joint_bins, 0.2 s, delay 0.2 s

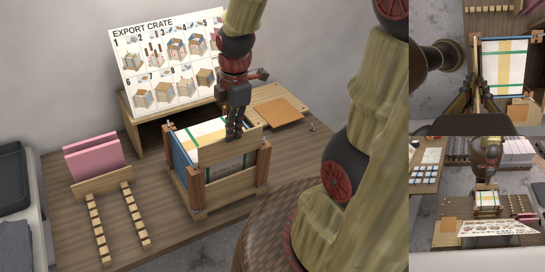R joints 21 3 44 107 -1 25 -94, 430 -154 312, 1 -1 -100, 96 -28 1, 7. Torso joints 409. Base. Camera -40 346 917, 57 -48 -67, -67 -75 -3

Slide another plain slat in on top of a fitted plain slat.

128 135 132 125 128 120 128 13 128 128 128 128
